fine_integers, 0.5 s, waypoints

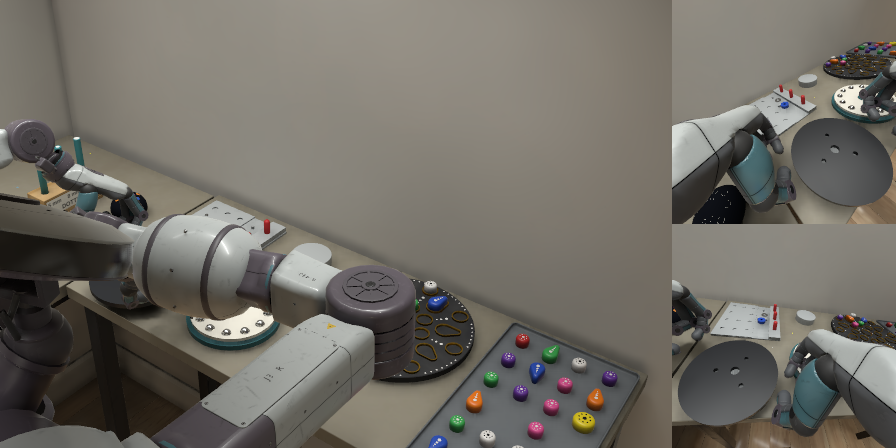R 474 398 50, -3 34 -94, 100 -4 -5, 13, tips 24 35 133, 26 82 135, 9 54 93. L 491 602 51, -7 -34 -94, -100 7 5, 12, tips 24 -35 133, 26 -81 135, 9 -54 92. Camera 20 -719 962, 51 67 -54, 80 -60 2
47440,39765,4993,-20646,-19724,-3079,1271,2448,3491,13295,2591,8184,13546,889,5419,9307,49051,60209,5096,19422,-20729,2928,1217,2430,-3505,13324,2591,-8143,13516,892,-5383,9246

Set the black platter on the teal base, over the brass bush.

47842,40389,2781,-20554,-19806,-3061,1243,2457,3431,13317,2604,8167,13516,888,5493,9262,49059,59726,3245,19519,-20656,2955,1226,2440,-3426,13327,2589,-8147,13511,894,-5384,9258
